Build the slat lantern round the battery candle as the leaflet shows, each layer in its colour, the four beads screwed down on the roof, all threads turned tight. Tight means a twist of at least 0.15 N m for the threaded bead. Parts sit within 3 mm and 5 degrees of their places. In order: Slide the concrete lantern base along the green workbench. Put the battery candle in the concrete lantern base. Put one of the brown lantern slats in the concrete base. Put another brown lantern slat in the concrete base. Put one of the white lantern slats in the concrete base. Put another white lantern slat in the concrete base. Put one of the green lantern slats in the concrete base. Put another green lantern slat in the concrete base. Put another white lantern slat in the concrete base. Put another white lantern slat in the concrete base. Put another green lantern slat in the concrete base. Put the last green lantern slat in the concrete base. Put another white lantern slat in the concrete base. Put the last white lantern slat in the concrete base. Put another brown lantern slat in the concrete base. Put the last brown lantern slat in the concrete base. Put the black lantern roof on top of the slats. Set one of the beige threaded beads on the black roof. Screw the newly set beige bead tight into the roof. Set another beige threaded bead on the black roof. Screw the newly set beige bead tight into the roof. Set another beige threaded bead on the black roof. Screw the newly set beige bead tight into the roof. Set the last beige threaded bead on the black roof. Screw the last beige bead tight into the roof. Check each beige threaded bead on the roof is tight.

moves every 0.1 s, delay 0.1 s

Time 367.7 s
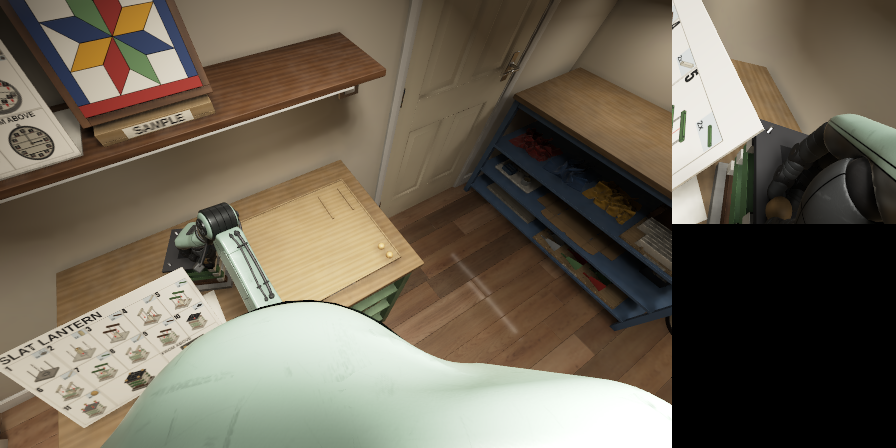C556 R403684339500600500412500547015t519540647i531574650m508574649r487549571e478659263

R500499499501534500500
R500499499500533499500r500501498
R500499499500530500500
R500499500501519500500r499502499
hold
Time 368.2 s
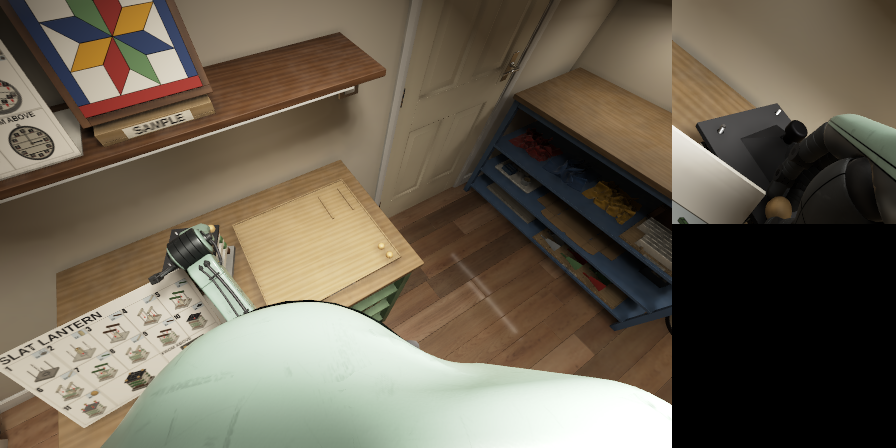C556 R403684339499600500451500587015t519540648i531574650m508574649r487551568e478660258

R501499500
hold
Rt501507498i499495499m500497499
Rt500502500i500498500m500499500
R500499501500498500500t500499500i500501500m500501500
R500500501500496500500
